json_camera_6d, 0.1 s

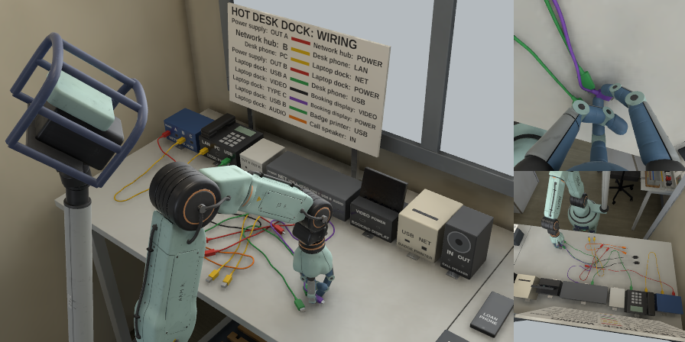R 137 293 1577, 8 83 55, 76 30 -57, 19, tips 0 28 102, 12 5 148, -11 4 148. Base. Camera 1179, -7 -81 -58
{"arm": {"position": [0.137, 0.293, 1.577], "rotation": [0.640, -0.471, 0.608, 0.764, 0.303, -0.569], "gripper": 0.019, "thumb": [0.000, 0.028, 0.102], "index": [0.012, 0.005, 0.148], "middle": [-0.011, 0.004, 0.148]}, "base": [0.000, 0.000, 0.000]}

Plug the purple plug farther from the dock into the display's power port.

{"arm": {"position": [0.137, 0.293, 1.577], "rotation": [0.640, -0.471, 0.607, 0.764, 0.303, -0.569], "gripper": 0.016, "thumb": [0.000, 0.028, 0.102], "index": [-0.008, 0.002, 0.138], "middle": [0.011, 0.001, 0.137]}, "base": [0.000, 0.000, 0.000]}
